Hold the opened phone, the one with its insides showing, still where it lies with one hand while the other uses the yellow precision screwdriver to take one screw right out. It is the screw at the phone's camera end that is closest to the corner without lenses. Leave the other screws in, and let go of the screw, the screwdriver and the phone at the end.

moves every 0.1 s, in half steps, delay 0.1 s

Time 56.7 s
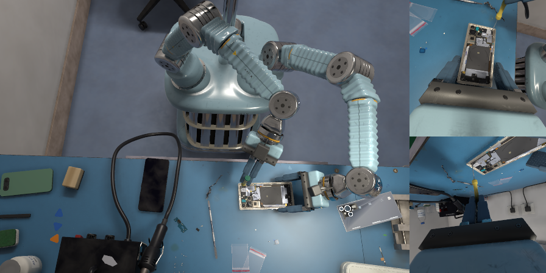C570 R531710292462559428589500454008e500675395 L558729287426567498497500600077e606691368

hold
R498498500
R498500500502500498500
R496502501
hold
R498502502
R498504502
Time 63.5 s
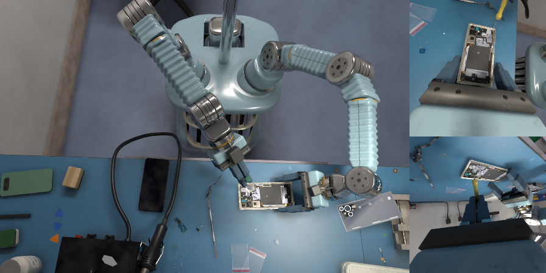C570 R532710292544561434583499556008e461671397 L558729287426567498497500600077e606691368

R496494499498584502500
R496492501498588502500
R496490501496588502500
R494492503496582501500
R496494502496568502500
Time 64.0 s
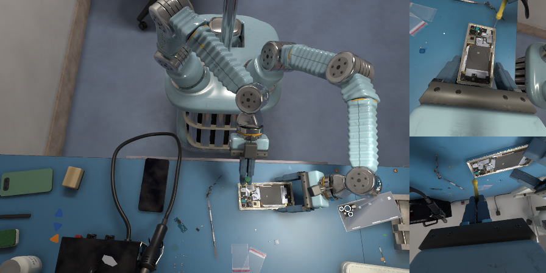C570 R531709292491561421599500489008e484670399 L558729287426567498497500600077e606691368

R499496504498550502500
R498498502498528502500
R498500502
R498502502500502500500
hold
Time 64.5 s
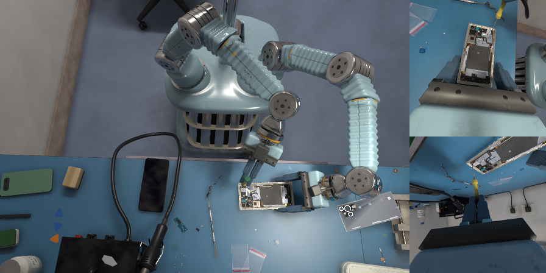C570 R531710292462559429589501454008e500675394 L558729287426567498497500600077e606691368

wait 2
R498498502
R498500502
R498500502
R498500502
R498502502
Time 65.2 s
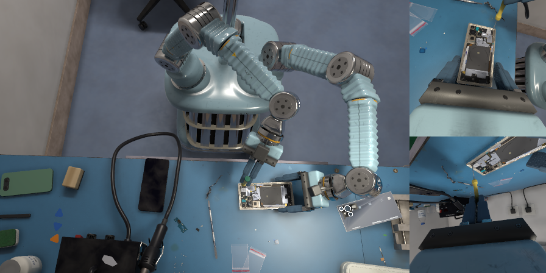C570 R531710292462559429589501454008e500675394 L558729287426567498497500600077e606691368

R498504500
R498504500500494500500
R496504501500486500500
R496504501502476498500
R498504500502470500500
R498504500502468500500
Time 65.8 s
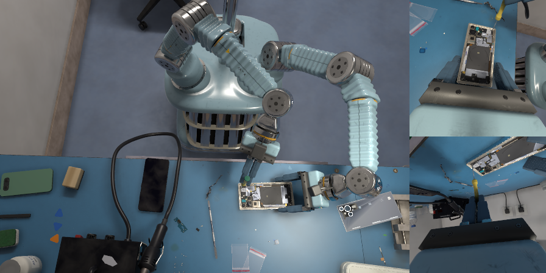C570 R531710292471559425593500464008e496673396 L558729287426567498497500600077e606691368

R498504500502466502500
R498504500502466500500
R500504500500466502500
R500504500500466502500
R500504500502466502500
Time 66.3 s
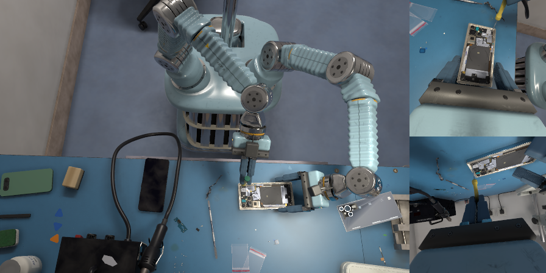C570 R531710292496559419600500495008e481669400 L558729287425567498497500600077e606691368

R498504500502466500500
R498504500502466500500
R498504500502466500500
R500504500502466502500
R500504502500466502500
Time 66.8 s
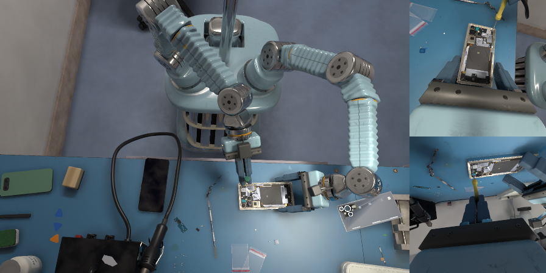C570 R531710292518560422598499522008e472669401 L558729287425567498497500600077e606691368

R500504502500466502500
R500504502500466502500
R500504500502466502500
R500504500502466500500
R500504500500466500500
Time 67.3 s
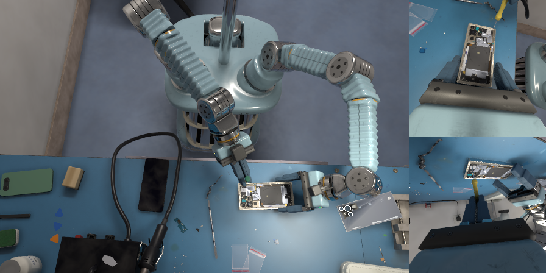C570 R532710292542560432586499551008e462670398 L558729287426567498497500600077e606691368

R500504502500464502500
R500504502500466502500
R500504500500466502500
R500504502500466500500
R500504500500464500500
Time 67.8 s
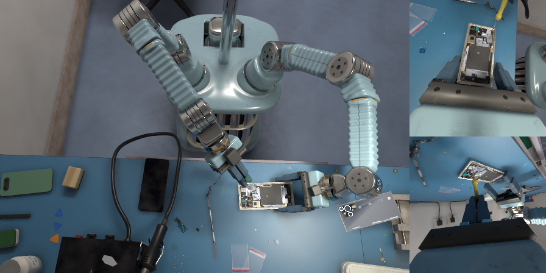C570 R532710292560560447567499574008e455674392 L558729287426567498497500600077e606691368

R500504502500466500500
R502504502500466502500
R502504502498466502500
R502504502500466500500
R500504500500464498500
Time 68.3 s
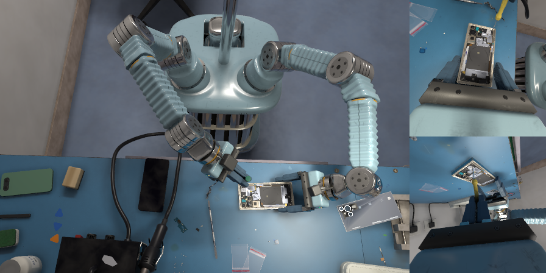C570 R532710293571560464545499589008e453678385 L558729287426567498497500600077e606691368

R500504500500464500500
R502504502498466500500
R502504502498466500500
R502504502500466500500
R502504500500466500500
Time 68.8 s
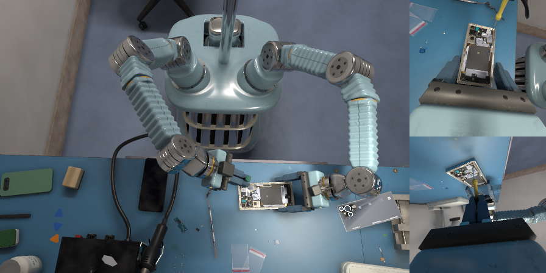C570 R532710293579560487517499599008e453685374 L558729287426567498497500600077e606691368

R502504502498468500500
R502504502498472498500
R502504502498478500500
R502504502500488500500
hold
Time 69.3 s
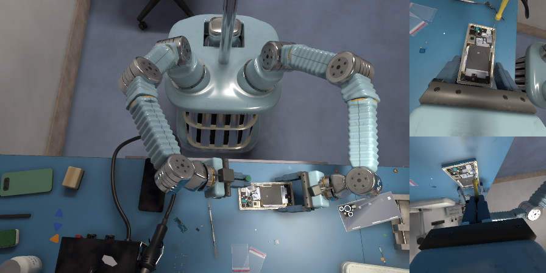C570 R532710293580560506493499600008e458694362 L558729287426567498497500600077e606691368

hold
R502498500
R502492500500502500500
R500490500498516500500
R498488502498534500500
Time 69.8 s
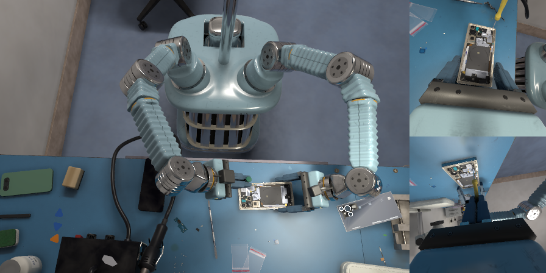C570 R533710293580560506494499600008e459694362 L558729287426567498497500600077e606691368

R498492502498554500500
R498496500500572500500
R496498501500584500500
R494498499498588502500
R494496499498586502500
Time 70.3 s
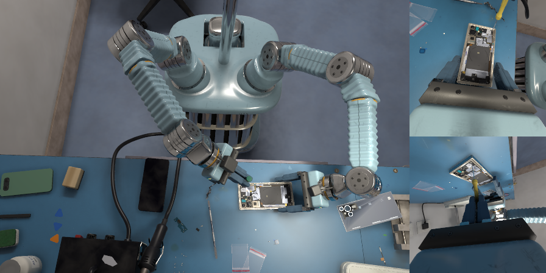C570 R533709292570560462548499588008e453679382 L558729287426567498497500600077e606691369

R496494501498580500500
R496494501498574500500
R498494500498572500500
R498494500500576502500
R496494501498584502500
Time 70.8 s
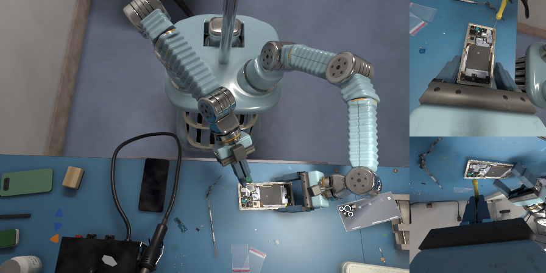C570 R532710292532561427592499540008e464670399 L558729287426567498497500600077e606691368

R494492499496588502500
R496490501496588501500
R496492502496584501500
R499494504498568502500
R499496504498550502500
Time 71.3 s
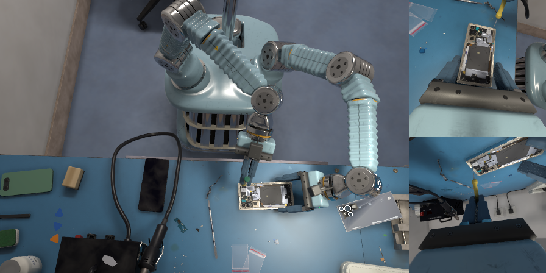C570 R531709292476560424595500470008e489671398 L558729287426567498497500600077e606691368

R498498502498528502500
R498500502498512500500
R498500502
R498500502500500500500
hold
